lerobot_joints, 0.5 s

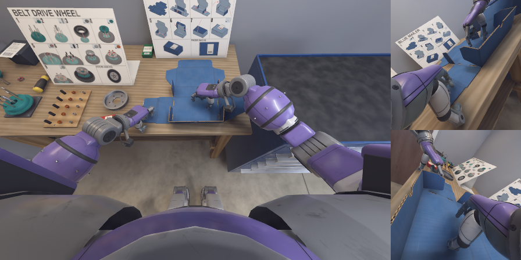R joints 38 29 -43 93 63 -51 -34, 451 -26 25, 11 18 -98, 41 89 21, 37, tips 11 11 124, 15 84 126, 6 43 74, -10 40 66. L joints -4 47 -15 117 33 -36 6, 365 212 2, 19 -9 -98, -87 44 -21, 27, tips 15 -18 107, 16 -76 108, 6 -44 74, -10 -40 66. Torso joints 523. Base. Head 0 66. Camera 82 0 536, 41 0 -91, 0 -100 0
{"right_j1.pos": 38.2, "right_j2.pos": 29.3, "right_j3.pos": -43.5, "right_j4.pos": 93.5, "right_j5.pos": 63.1, "right_j6.pos": -50.6, "right_j7.pos": -34.1, "right_grip.pos": 39, "right_thumb_x.pos": 11.2, "right_thumb_y.pos": 11.5, "right_thumb_z.pos": 124.3, "right_index_x.pos": 15.1, "right_index_y.pos": 84.4, "right_index_z.pos": 125.5, "right_middle_x.pos": 6.1, "right_middle_y.pos": 43.3, "right_middle_z.pos": 74.2, "right_ring_x.pos": -9.7, "right_ring_y.pos": 40.2, "right_ring_z.pos": 65.7, "left_j1.pos": -3.9, "left_j2.pos": 47.2, "left_j3.pos": -15.4, "left_j4.pos": 117.4, "left_j5.pos": 33.3, "left_j6.pos": -35.9, "left_j7.pos": 5.8, "left_grip.pos": 29, "left_thumb_x.pos": 15.4, "left_thumb_y.pos": -17.5, "left_thumb_z.pos": 106.7, "left_index_x.pos": 16.4, "left_index_y.pos": -76.3, "left_index_z.pos": 107.8, "left_middle_x.pos": 5.9, "left_middle_y.pos": -43.7, "left_middle_z.pos": 74.3, "left_ring_x.pos": -9.9, "left_ring_y.pos": -40.2, "left_ring_z.pos": 66.2, "t1.pos": 523.3, "forward.pos": 0.0, "left.pos": 0.0, "turn_left.pos": 0.0, "pan.pos": -0.1, "tilt.pos": 65.8}

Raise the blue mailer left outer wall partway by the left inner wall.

{"right_j1.pos": 37.2, "right_j2.pos": 29.0, "right_j3.pos": -43.6, "right_j4.pos": 91.6, "right_j5.pos": 64.3, "right_j6.pos": -49.1, "right_j7.pos": -36.3, "right_grip.pos": 52, "right_thumb_x.pos": 20.8, "right_thumb_y.pos": -1.6, "right_thumb_z.pos": 124.3, "right_index_x.pos": 14.9, "right_index_y.pos": 83.9, "right_index_z.pos": 125.5, "right_middle_x.pos": 6.1, "right_middle_y.pos": 43.3, "right_middle_z.pos": 74.8, "right_ring_x.pos": -9.7, "right_ring_y.pos": 40.2, "right_ring_z.pos": 65.8, "left_j1.pos": -3.2, "left_j2.pos": 46.9, "left_j3.pos": -15.8, "left_j4.pos": 116.8, "left_j5.pos": 33.4, "left_j6.pos": -35.7, "left_j7.pos": 5.5, "left_grip.pos": 30, "left_thumb_x.pos": 17.3, "left_thumb_y.pos": -16.0, "left_thumb_z.pos": 106.5, "left_index_x.pos": 16.5, "left_index_y.pos": -75.8, "left_index_z.pos": 107.8, "left_middle_x.pos": 5.9, "left_middle_y.pos": -43.7, "left_middle_z.pos": 74.7, "left_ring_x.pos": -9.9, "left_ring_y.pos": -40.2, "left_ring_z.pos": 66.3, "t1.pos": 521.7, "forward.pos": 0.0, "left.pos": 0.1, "turn_left.pos": 0.0, "pan.pos": -0.1, "tilt.pos": 65.8}
